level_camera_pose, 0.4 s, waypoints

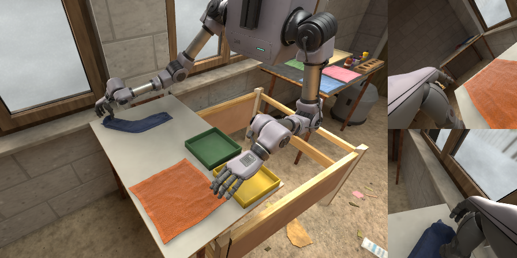R -491 713 998, 0 100 0, -94 0 33, 61, tips 15 9 125, 24 85 125, 5 84 125, -14 84 121, -36 85 110. L 110 600 449, -27 95 -16, 81 31 50, 96, tips 15 12 123, 26 -105 124, 5 -106 125, -16 -106 122, -40 -102 103. Base. Camera 759, 0 63 78, 100 0 0
R377678500500600500406500533061t500500500i500500500m500500500r500500500l500500500 L528650362473595484581531550096t500500500i500500500m500500500r500500500l500500500 B500500500

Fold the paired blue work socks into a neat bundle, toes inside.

R375676500504600499406505533061r500500501l500499500
